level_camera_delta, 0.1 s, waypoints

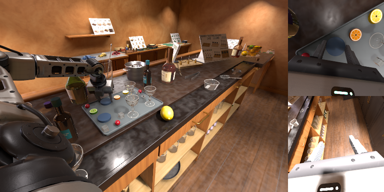R 519 135 65, 55 53 65, 76 0 -64, 76. L -204 356 579, 0 94 34, 100 -1 2, 56. Base. Head 48 30. Camera 381, 0 50 87, 100 0 0

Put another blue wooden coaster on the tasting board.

R501500500500501500500 L500500501500500500498 B500500500 E499500
